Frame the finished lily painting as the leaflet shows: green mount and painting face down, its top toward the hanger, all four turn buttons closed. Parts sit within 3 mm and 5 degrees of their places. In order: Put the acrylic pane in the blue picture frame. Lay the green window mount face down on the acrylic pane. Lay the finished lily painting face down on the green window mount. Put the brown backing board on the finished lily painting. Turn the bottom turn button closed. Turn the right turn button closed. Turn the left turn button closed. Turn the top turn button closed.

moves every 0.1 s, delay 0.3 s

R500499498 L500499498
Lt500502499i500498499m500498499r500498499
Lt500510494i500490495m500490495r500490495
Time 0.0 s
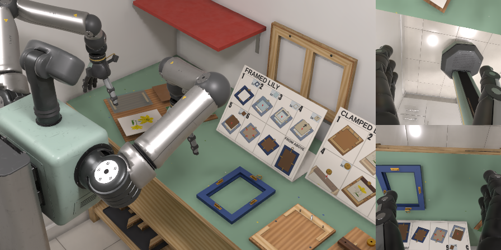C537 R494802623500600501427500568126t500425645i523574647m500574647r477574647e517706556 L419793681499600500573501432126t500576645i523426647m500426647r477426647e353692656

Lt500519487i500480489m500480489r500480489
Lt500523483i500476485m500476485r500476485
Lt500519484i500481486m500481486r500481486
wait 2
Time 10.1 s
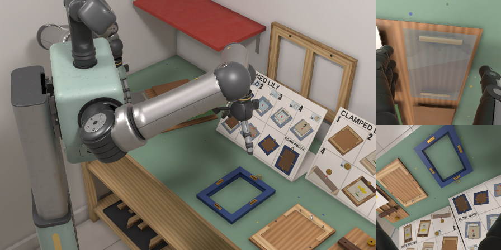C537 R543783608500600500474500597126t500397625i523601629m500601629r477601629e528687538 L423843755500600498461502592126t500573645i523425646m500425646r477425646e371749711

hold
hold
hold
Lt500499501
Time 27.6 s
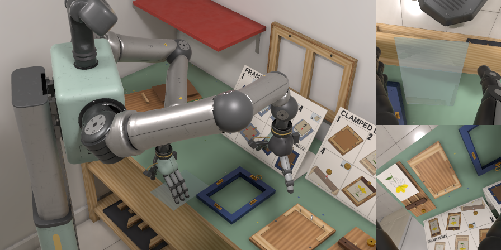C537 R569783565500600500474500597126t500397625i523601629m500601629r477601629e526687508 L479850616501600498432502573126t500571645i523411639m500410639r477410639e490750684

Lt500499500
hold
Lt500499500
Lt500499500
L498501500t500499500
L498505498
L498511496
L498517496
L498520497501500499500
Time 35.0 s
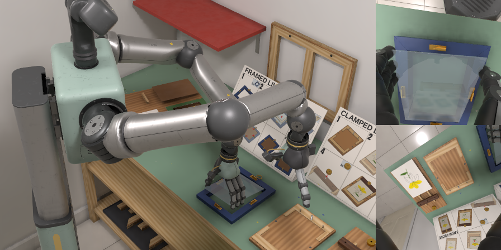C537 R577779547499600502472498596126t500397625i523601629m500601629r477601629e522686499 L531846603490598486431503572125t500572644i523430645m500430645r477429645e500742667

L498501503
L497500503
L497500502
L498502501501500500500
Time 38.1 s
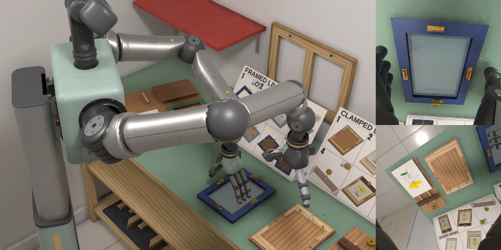C537 R577779547499600502472498596126t500397625i523601629m500601629r477601629e522686499 L535841607500600499433500575126t500581642i523420643m500420643r477419643e502736665

L498498502500501499500t500496503i500503502m500504502r500506503
L499496505501503497500t500494503i500505503m500505503r500507503
L500493510502505493500t500494503
L500491513503507490500i500505502m500504502
L500490516504509487500i500502501m500501501
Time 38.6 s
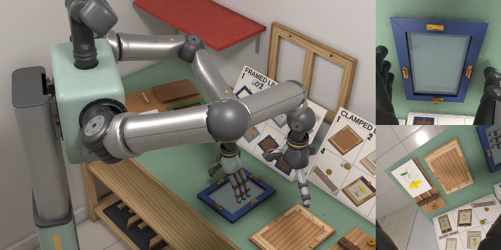C537 R577779547499600502472498596126t500397625i523601629m500601629r477601629e522686499 L535840608502600500435501576126t500580643i523421644m500421644r477422645e502735665

L500490518505511486500t500489504i500506502m500506502r500507502
L501490519506511485500t500501500i500501500m500502500r500501500e497485515
L501491519505511485500t500498501i500503501m500503501r500502501
L501492519505511486500t500503499i500499500m500499500r500497500
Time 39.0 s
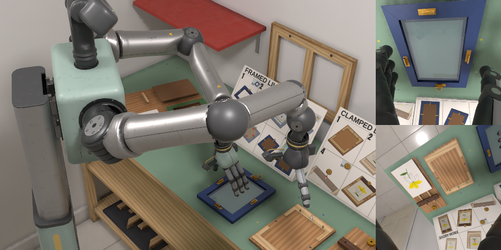C537 R577779547499600502472498596126t500397625i523601629m500601629r477601629e522686499 L535837614518598504445507583126t500575645i523426646m500425646r477426646e500731671

L501493520505511486500t500502499i500499500m500499500r500498500
L501495519505511485500
L501495518505511485500
L501497516504510487500
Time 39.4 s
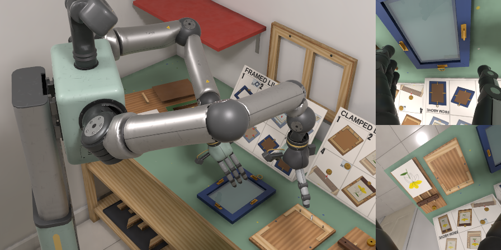C537 R577779547499600502472498596126t500397625i523601629m500601629r477601629e522687499 L537833622540591507462510592126t500573646i523428647m500427647r477427647e498726678

L501498514504508490500e489503518
L500499510503505493500e491507517
L499499506501503496500e490507512
L499499502500502498500e494504507
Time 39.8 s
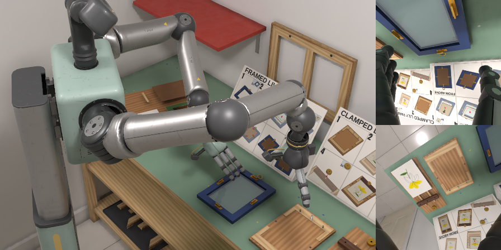C537 R576779547499600502472498596126t500397625i523601629m500601629r477601629e522687499 L538831629558581505478509597126t500575645i523427647m500427647r477427647e494725686

L499499501
hold
hold
hold
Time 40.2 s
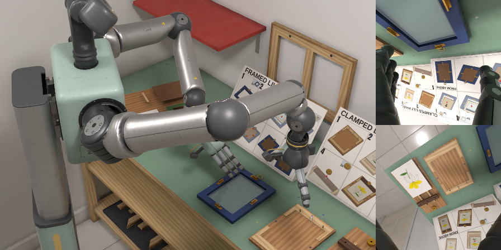C537 R576779547499600502472498596126t500397625i523601629m500601629r477601629e522687499 L538831632563578504483508598126t500575645i523427647m500427647r477427647e490727691

hold
Le496508506
Le486525515
L499499500e480536519
Le478538518
L499499501e476538515
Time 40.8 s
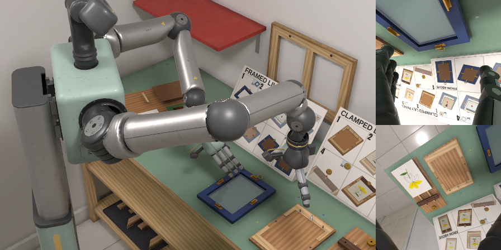C537 R577779547499600502472498596126t500397625i523601629m500601629r477601629e522687499 L538831631563578504483508598126t500575645i523427647m500427647r477427647e489729693

Le476537512
Le476536508
Le475537505
L499499500e475535503
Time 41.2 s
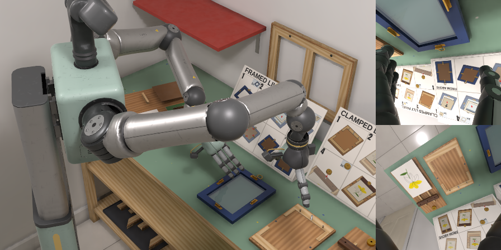C537 R576779547499600502472498596126t500397625i523601629m500601629r477601629e522686499 L538831631562578504483508598126t500575645i523427647m500427647r477427647e480745700

L499500501e475532501
Le476531498
Le476530496
Le475530494
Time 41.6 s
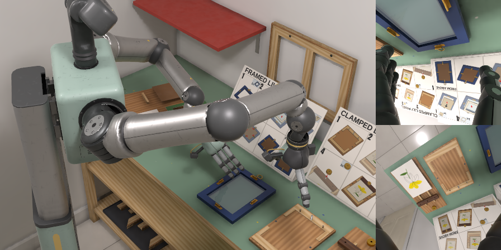C537 R576779547499600502472498596126t500397625i523601629m500601629r477601629e522687499 L538831631562578504483508598126t500575645i523427647m500427647r477427647e469761702

L499498500500500499500e475528492
Le476527491
Le477525489
Le477523488
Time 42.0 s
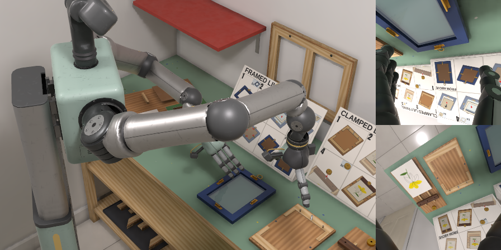C537 R576779547499600502472498596126t500397625i523601629m500601629r477601629e522686499 L538831631562578504483508598126t500575645i523427647m500427647r477427647e458775700

L499499500e477521488
Le479518488
Le481516488
Le482514488
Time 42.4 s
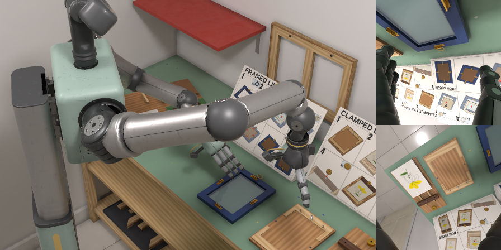C537 R576779547499600502472498596126t500397625i523601629m500601629r477601629e522686499 L538831632562578504483508598126t500575645i523427647m500427647r477427647e447786695

L499499501e483513488
L500499502501500499500e479516483
Le483513485
Le492506493
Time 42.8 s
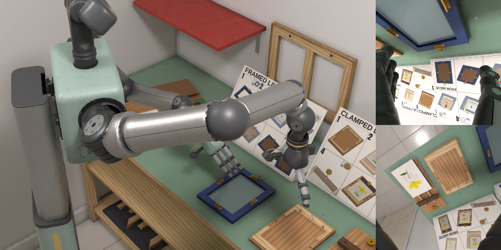C537 R576779547499600502472498596126t500397625i523601629m500601629r477601629e522686499 L538831631562578504483508598126t500575645i523427647m500427647r477427647e439793689

hold
hold
hold
L499497505501499500500
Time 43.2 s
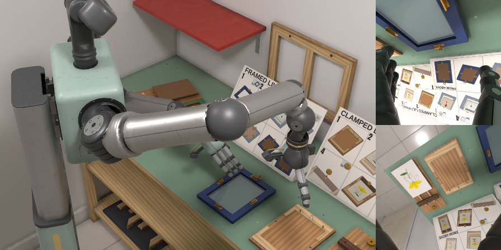C537 R576779547499600502472498596126t500397625i523601629m500601629r477601629e522686499 L538831631562578504483508598126t500575645i523427647m500427647r477427647e431799682

L498494511502497501500
L497490522503494502500
L497487532504491503500
L494486541505489505500
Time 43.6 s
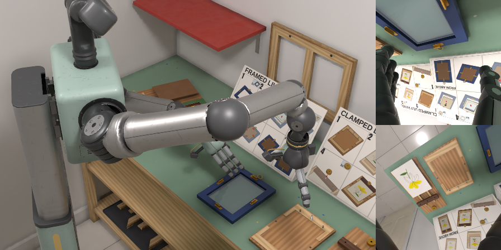C537 R577779547499600502472498596126t500397625i523601629m500601629r477601629e522687499 L538830632562578505483507598126t500575645i523427647m500427647r477427647e431799683

L491487547506488506500
L487492548505488506500
L484497549504488506500
L481502548502489507500
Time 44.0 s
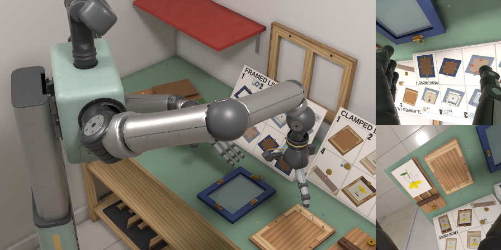C537 R576779547499600502472498596126t500397625i523601629m500601629r477601629e522686499 L537825646557580517471500596126t500575645i523427647m500427647r477427647e428802678

L479506548500491507500
L477511546499492507500
L476514544498493508500
L476516543497495508500
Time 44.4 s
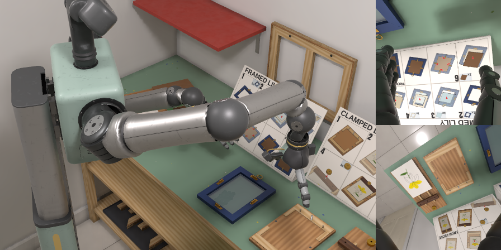C537 R576779547499600502472498596126t500397625i523601629m500601629r477601629e522687499 L530824667545584530455492589126t500575645i523427647m500427647r477427647e423805671

L476519543496497508500
L478519544495498508500
L478519545494499508500
L480517545493500508500
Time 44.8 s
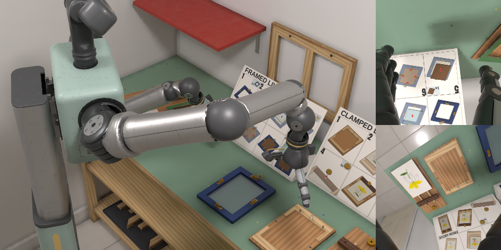C537 R576779547499600502472498596126t500397625i523601629m500601629r477601629e522687499 L519830687532590530448490585126t500575645i523427647m500427647r477427647e418808658

L482517547493501508500
L486514549493503508500
L489511550492504508500
L492508552492505507500
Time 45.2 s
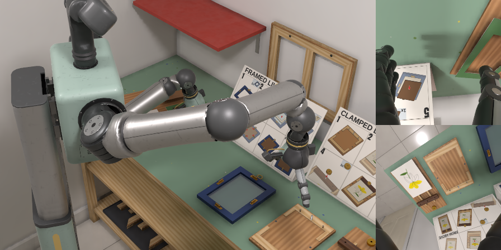C537 R576779547499600502472498596126t500397625i523601629m500601629r477601629e522687499 L510839706520596521448492585126t500575645i523427647m500427647r477427647e427809647

L495506551493505507500
L497503545495505506500
L498500536496504505500
L499498525497503503500
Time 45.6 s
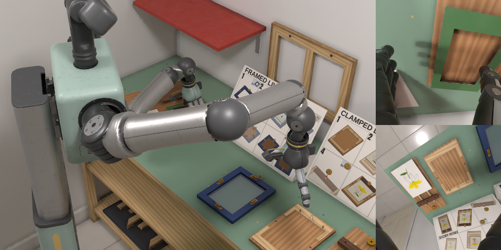C537 R577779547499600502472498596126t500397625i523601629m500601629r477601629e522687499 L504845728510599507454498589126t500575645i523427647m500427647r477427647e443805657

L500498514499502502500
L500498505
L499498501500500500500
hold
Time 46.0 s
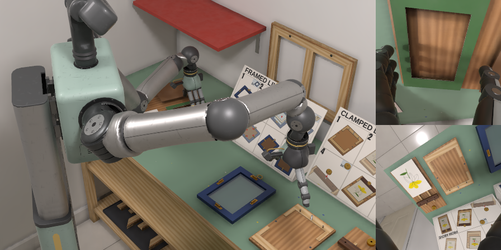C537 R576779547499600502472498596126t500397625i523601629m500601629r477601629e522686499 L503846744502600499460502592126t500575645i523427647m500427647r477427647e449798674

hold
hold
hold
L500499498
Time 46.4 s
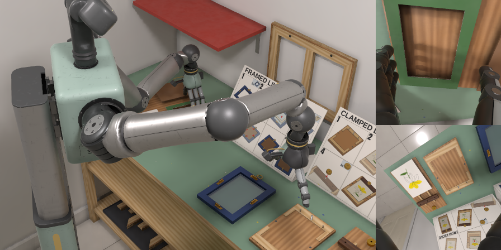C537 R576779547499600502472498596126t500397625i523601629m500601629r477601629e522686499 L503846746501600499461502592126t500575645i523427647m500427647r477427647e450797676

hold
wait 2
Lt500496500i500487494m500487494r500487494
Li500484492m500484492r500484492
Lt500496500i500485492m500485492r500484492
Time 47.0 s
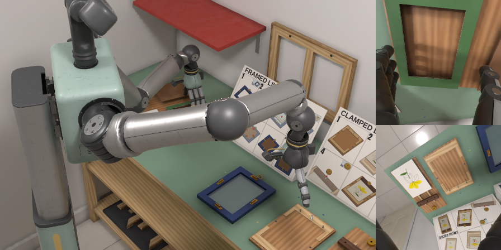C537 R576779547499600502472498596126t500397625i523601629m500601629r477601629e522686499 L504846746501600499461501592126t500575645i523427647m500427647r477427647e450797676

Lt500497500i500490494m500490494r500490494
hold
hold
hold
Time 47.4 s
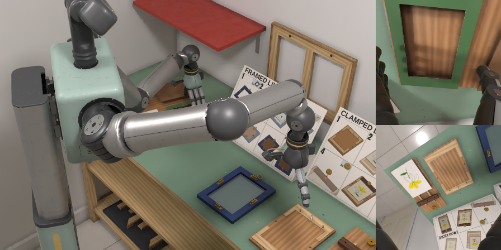C537 R576779547499600502472498596126t500397625i523601629m500601629r477601629e522686499 L503846746501600499461501592126t500570645i523412639m500412639r477410639e450797676

hold
hold
Lt500499500
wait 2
L499504497500501501500
L499510496
L499514497
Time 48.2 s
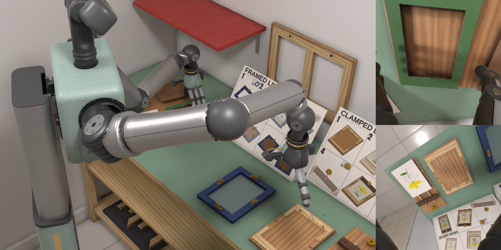C537 R576779547499600502472498596126t500397625i523601629m500601629r477601629e522686499 L504846746501600499461501592126t500568645i523408637m500408637r477407637e450797676

L499516498500501500500
L499513499
L499508499
L499503499
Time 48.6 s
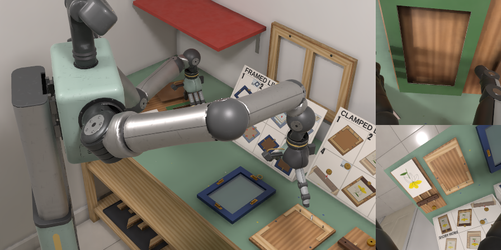C537 R576779547499600502472498596126t500397625i523601629m500601629r477601629e522686499 L503851745500600499462501592126t500568645i523408637m500408637r477407637e449797676

hold
Lt500502499
hold
Lt500499500i500506504m500506504r500505503
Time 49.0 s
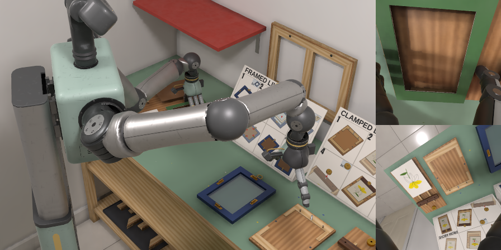C537 R576779547499600502472498596126t500397625i523601629m500601629r477601629e522686499 L503854745500600499462501593126t500568645i523408637m500408637r477407637e447797677

Li500516509m500516509r500514508
Li500513507m500513507r500511506
Lt500498500i500509504m500509504r500509504
Lt500499500i500506502m500506502r500506502
Lt500501499i500506502m500506502r500506502
Lt500503498i500507502m500506502r500506502
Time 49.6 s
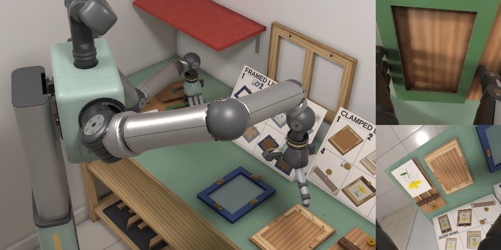C537 R576779547499600502472498596126t500397625i523601629m500601629r477601629e522686499 L503854745500600499462501593126t500568645i523419644m500419644r477417643e447797677

Lt500504497i500507502m500507502r500506502
Lt500504497i500507502m500507501r500506501
Lt500500499i500508502m500506501r500505501
Lt500495501i500508501m500506501r500505500
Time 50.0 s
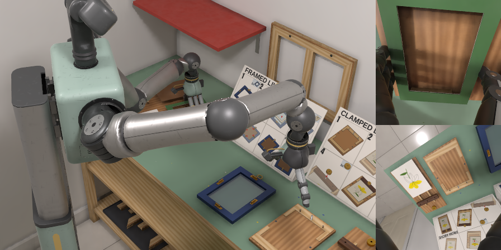C537 R576779547499600502472498596126t500397625i523601629m500601629r477601629e522686499 L503854744500600499462501593126t500570644i523425645m500425645r477424645e447797677

hold
hold
L499496500t500483506i500502500r500503501
L499492500t500475508i500503501m500504501r500504502
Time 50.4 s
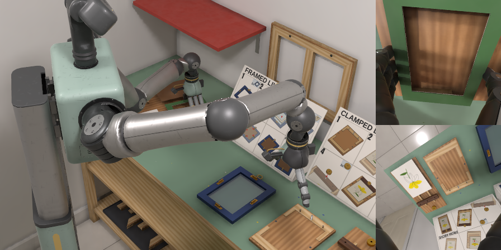C537 R576779547499600502472498596126t500397625i523601629m500601629r477601629e522686499 L503854744500600499462501593126t500575641i523431647m500431646r477430646e447797677

L500487499t500474507i500505502m500506501r500506503
L500483499t500474507i500509504m500510503r500510504
L499482499t500474506i500512505m500515504r500515505
L499484500i500515505m500517505r500517505
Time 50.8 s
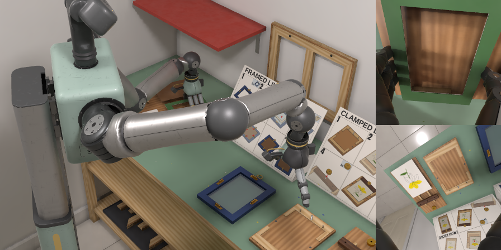C537 R576779547499600502472498596126t500397625i523601629m500601629r477601629e522686499 L503854745500600499462501593125t500573642i523430645m500430646r477430646e448797677

L499490500
L499496499
hold
hold
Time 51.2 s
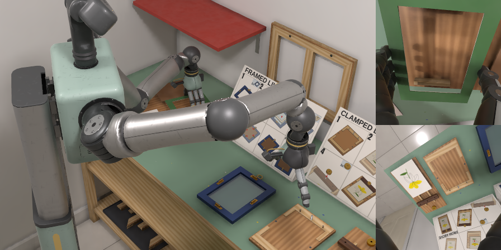C537 R576779547499600502472498596126t500397625i523601629m500601629r477601629e522686499 L503846745500600499462501593124t500570645i523427646m500428645r477428646e450797676

R498500500502498498500t500502502i500498501m500498501r500498501 L495499496
R498501502503495497500t500506505i500494504m500494504r500494504 L491498491
R497503504505489495500t500509508i500491506m500491506r500491506 L489495483502501498500
R496505506507485492500t500511509i500489507m500489507r500489507e495514477 L490492476506503496500
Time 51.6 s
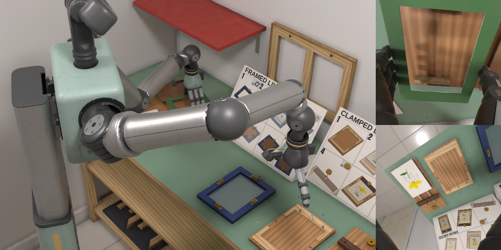C537 R576779547499600502472498596126t500397625i523601629m500601629r477601629e522686499 L503845745500600499462501593125t500571645i523428646m500429646r477429646e450797675

R496506508510481490500t500512510i500488508m500488508r500488508e493521470 L496487465512507492500e475522456
R496506509511479489500t500512509i500490506m500490506r500490506e491524468 L504482456518511487500e463522450
R496506509511478488500t500510507i500494504m500494504r500494504e490522471 L510480452520514486500
R496507510511478488500t500506503i500495503m500495503r500495503 L513481453519516486500
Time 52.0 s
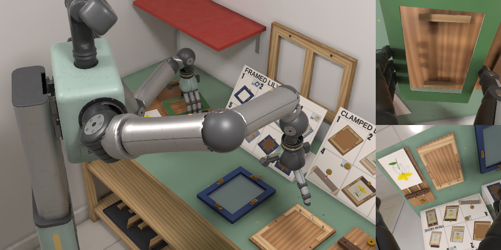C537 R576781550508599511454494589126t500406633i523590636m500590636r477590636e520689491 L500843736505600505466497594125t500571645i523428646m500429646r477429646e447802666

R496507512511478488500t500503502i500499501m500499501r500499501 L514482455517517487500
R496506513511478488500t500511505i500495502m500495502r500495502 L514481456515519487500
R496507512511478488500t500501501i500498501m500498501r500498501 L514482455513521488500
R497507511511478488500t500505502i500496502m500496502r500496502 L514482455510521488500
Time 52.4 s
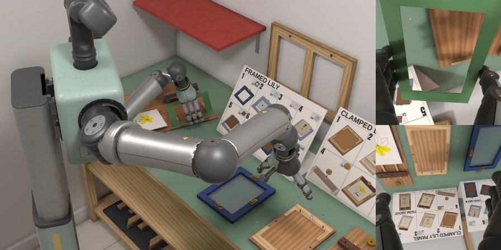C537 R575784555518593532426491567126t500417640i523582642m500582642r477582642e516698478 L505835716528591530483474595124t500571645i523428646m500429646r477429646e427810648

R496508511511478488500t500512504i500493503m500493503r500493503 L513483453508522489500
R497507512511478488500t500498499i500502499m500502499r500502499 L512483453506523490500
R498507511511478488500t500503501i500500501m500500501r500500501 L511483454503524490500
R498507511511477488500t500493497i500503499m500503499r500503499 L511483454502524489500
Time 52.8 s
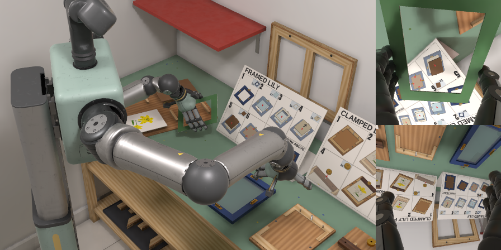C537 R574787560520584550409497541126t500421642i523579643m500579643r477579643e511706469 L511827699550579535503459591124t500571645i523428646m500429646r477429646e400806660

R497508511511477488500t500494498i500501500m500501500r500501500 L510484454500524488500
R497507511511478488500 L510485455499523488500
R497507512511479489500 L510486455498523487500e497498503
R498507512511478489500 L510488455497522486500e499499500
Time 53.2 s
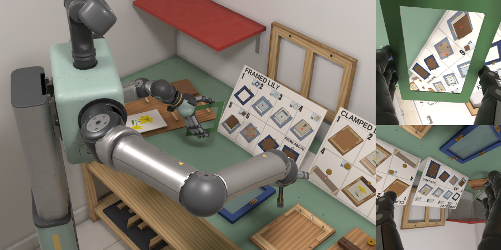C537 R573790566512570570401512504126t500423643i523579644m500579644r477579644e509713467 L518818675573567515529450582124t500571645i523428646m500429646r477429646e390801669

R498507512511478488500 L511489455496521485500e501501498
R498507512511478488500 L512489455496521484500e505503496
R498507512511478488500 L513490454495521482500
R498507512511478488500 L513491455495519481500
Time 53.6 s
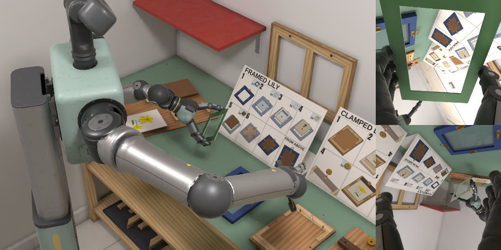C537 R572794571497557582408531475126t500418642i523580644m500580644r477580644e513718470 L523812654585551487544445571124t500571645i523428646m500429646r477429646e388800670

R498508513511478488500 L514492454496518480500
R498507514511478489500 L515493454496517478500
R497507514511478489500 L515494454496517477500e529511489
R497507515511478488500 L515495454497516477500
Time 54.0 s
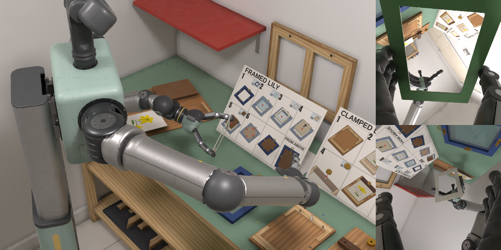C537 R571797576477545586428552453126t500418642i523580644m500580644r477580644e521723479 L530807633587525459547437561124t500571645i523428646m500429646r477429646e391802667

R497508515510478488500 L516495454497514477500
R496508516510479489500 L516496455497513477500
R494507516509482490500 L514496460498511479500
R492507515507485492500 L511496468499509483500
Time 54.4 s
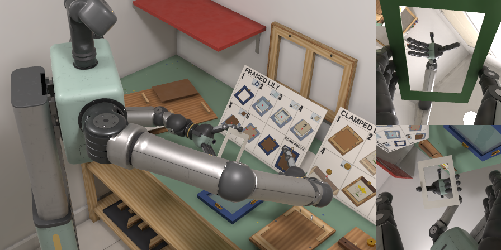C537 R570800582455537581457571444126t500418642i523580644m500580644r477580644e529730494 L537803612578494438538424554124t500571645i523428646m500429646r477429646e403806663

R492505512505490495500 L507497478500506488500
R493502509502495497500 L503498487500503493500
R495500504 L500498494500501496500
L499499498
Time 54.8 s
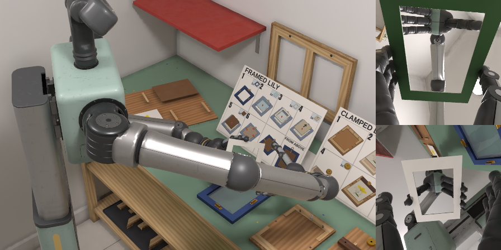C537 R568804589440535572482582445126t500418642i523580644m500580644r477580644e533737510 L543802595562472427522417551124t500571645i523428646m500429646r477429646e421808661

hold
hold
R499499501
hold
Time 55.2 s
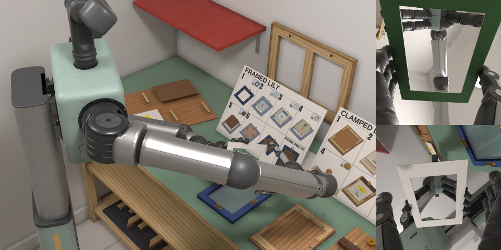C537 R566804590438535570485583446126t500418642i523580644m500580644r477580644e533737513 L544801593560469426519416551124t500571645i523428646m500429646r477429646e426808661

L499499501
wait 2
R496501507 L498499501
R492502514
R487504520500501499500
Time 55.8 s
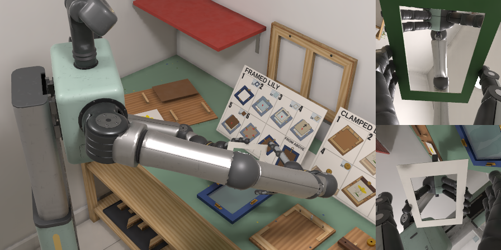C537 R566805590438535570485583446126t500418642i523580644m500580644r477580644e533737513 L544801593560469426519416551124t500571645i523428646m500429646r477429646e426808661

R486506521
R487506516
R491504510
R495501504
